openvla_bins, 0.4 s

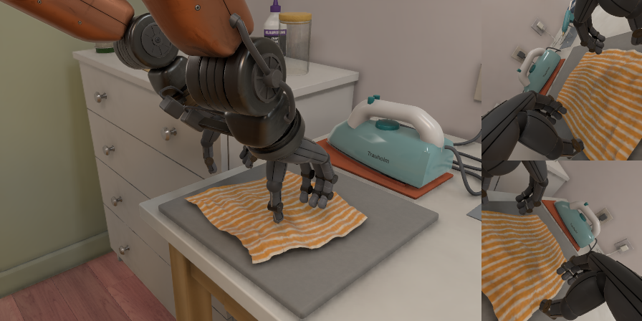R 67 56 542, 2 90 43, 71 -31 63, 44, tips 13 11 104, 18 67 105, 3 68 105, -10 68 102. L -15 4 657, 2 91 42, -94 16 -30, 44, tips 13 -11 104, 18 -67 105, 3 -68 105, -10 -68 102. Camera 351, -1 -91 -42

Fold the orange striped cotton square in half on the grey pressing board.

138 152 146 129 137 131 141 128 128 128 128 128 128 128 128 128 128 128 128 141 152 144 129 122 124 140 128 128 128 128 128 128 128 128 128 128 128 128
